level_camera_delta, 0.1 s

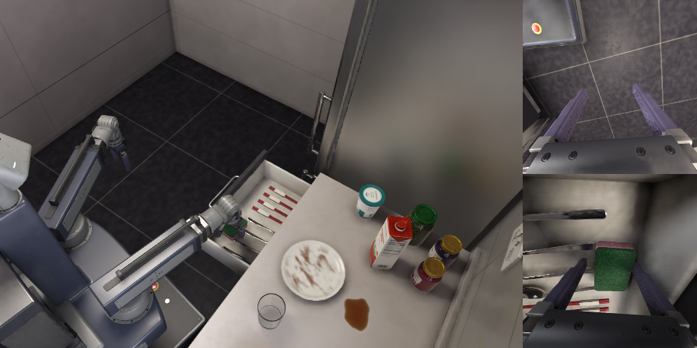R -44 1392 796, 5 98 21, -79 -9 61, 80. L -535 1397 1108, 0 100 0, -73 0 69, 80. Camera 1422, 4 79 61, 100 -5 0

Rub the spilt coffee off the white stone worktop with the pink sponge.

R500503500500500500500 L501503499
